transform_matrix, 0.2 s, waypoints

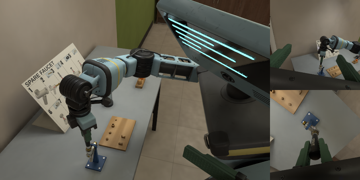R 538 24 215, 0 0 -100, -70 72 0, 20. L 284 326 537, 80 -60 -7, -60 -79 -14, 110. Base. Camera 309 472 795, 10 -78 -62, -99 -14 1
right matrix: -0.715 -0.699 -0.004 0.538 -0.699 0.715 -0.003 0.024 0.005 0.001 -1.000 0.215; gripper: 0.020
left matrix: -0.031 -0.601 0.799 0.284 -0.157 -0.786 -0.597 0.326 0.987 -0.144 -0.070 0.537; gripper: 0.110
base: 0.000 0.000 0.000

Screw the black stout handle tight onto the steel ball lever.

right matrix: -0.920 -0.391 -0.001 0.538 -0.391 0.920 -0.002 0.023 0.002 -0.001 -1.000 0.215; gripper: 0.015
